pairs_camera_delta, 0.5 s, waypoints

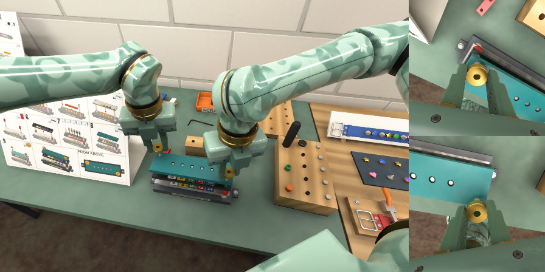R 55 80 433, -1 67 74, 97 -17 17, 25. L -118 26 481, 0 66 75, 99 -10 9, 27. Base. Head -22 49. Camera 526, 0 -66 -75

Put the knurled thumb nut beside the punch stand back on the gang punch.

R: position x=+0 y=+7 z=+9 grip=-25 | L: position x=+0 y=+7 z=+8 rotation rx=+0.0 ry=+0.0 rz=-0.1 grip=-27 | base forward=+0 left=+0 turn_left=+0.0 | head pan=-0.2 tilt=+0.0
